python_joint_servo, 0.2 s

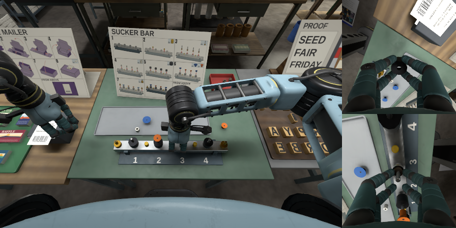R joints 81 25 -94 123 -101 88 106, 311 -25 82, 0 -1 -100, -99 12 0, 14, tips 19 -16 132, 19 14 131, -19 14 131, -19 -13 131. L joints 83 93 -78 135 -87 93 72, 332 328 164, 0 0 -100, 87 49 0, 8, tips 19 12 130, 19 -12 130, -19 -12 130, -19 11 130. Torso joints 734. Base. Head 0 57. Camera 123 1 560, 54 0 -84, 0 -100 0
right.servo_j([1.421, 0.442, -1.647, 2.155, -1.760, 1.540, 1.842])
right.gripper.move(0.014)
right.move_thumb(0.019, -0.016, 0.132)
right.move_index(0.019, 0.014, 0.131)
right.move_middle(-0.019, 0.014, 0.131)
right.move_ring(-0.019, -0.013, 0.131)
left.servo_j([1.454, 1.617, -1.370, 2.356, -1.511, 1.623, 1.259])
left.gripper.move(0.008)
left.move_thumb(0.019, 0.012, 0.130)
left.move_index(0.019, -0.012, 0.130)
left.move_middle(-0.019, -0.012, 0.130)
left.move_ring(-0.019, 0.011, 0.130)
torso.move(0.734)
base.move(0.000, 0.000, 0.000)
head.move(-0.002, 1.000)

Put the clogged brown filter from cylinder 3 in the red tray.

right.servo_j([1.420, 0.443, -1.648, 2.155, -1.761, 1.539, 1.843])
right.gripper.move(0.000)
right.move_thumb(0.019, -0.008, 0.128)
right.move_index(0.019, -0.001, 0.125)
right.move_middle(-0.019, 0.002, 0.126)
right.move_ring(-0.019, -0.001, 0.126)
left.gripper.move(0.000)
left.move_thumb(0.018, 0.009, 0.128)
left.move_index(0.022, -0.004, 0.127)
left.move_middle(-0.016, -0.004, 0.127)
left.move_ring(-0.016, 0.002, 0.126)
head.move(-0.004, 1.000)
